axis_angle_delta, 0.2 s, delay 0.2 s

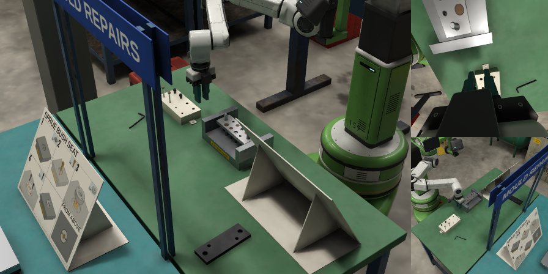R 765 -60 988, 0 0 -100, 100 5 0, 22. Base. Camera 1597 1390 2103, -40 -68 -61, -85 52 -3

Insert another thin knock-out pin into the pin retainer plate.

position: 3.3 -9.9 -0.8; rotation: -0.79 -0.60 -0.13 0.3
base: 0.0 0.0 0.0
